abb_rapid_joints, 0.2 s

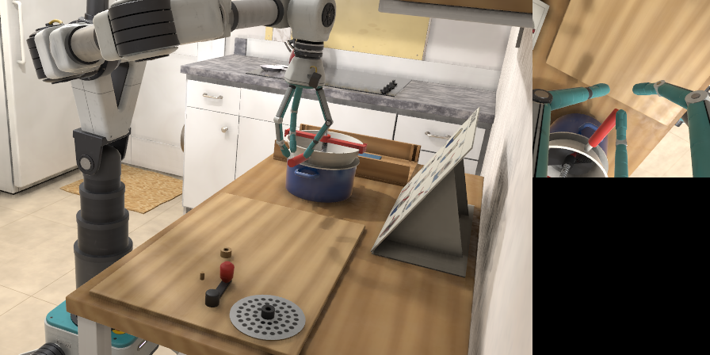R joints 112 32 -91 105 107 -95 -106, 562 -77 178, -1 -1 -100, -100 1 1, 35, tips 0 -24 200, 20 12 200, -21 12 200. Torso joints 307. Base. Camera 861 -1174 531, -29 89 -35, 94 34 8
MoveAbsJ [111.8,32.5,-91.3,105.5,106.9,-95.0,-105.9], vmax, fine, tool0;
g_MoveTo 34.8;
Set_thumb [0.0,-23.9,199.6];
Set_index [20.5,12.0,199.6];
Set_middle [-20.5,11.9,199.5];
Set_torso [306.8];
Set_base [0.0,0.0,0.0];

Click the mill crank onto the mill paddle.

MoveAbsJ [111.4,41.4,-93.0,109.3,105.6,-94.7,-99.2], vmax, fine, tool0;
g_MoveTo 35.0;
Set_thumb [0.0,-24.0,199.6];
Set_index [20.7,12.2,199.7];
Set_middle [-20.6,12.0,199.5];
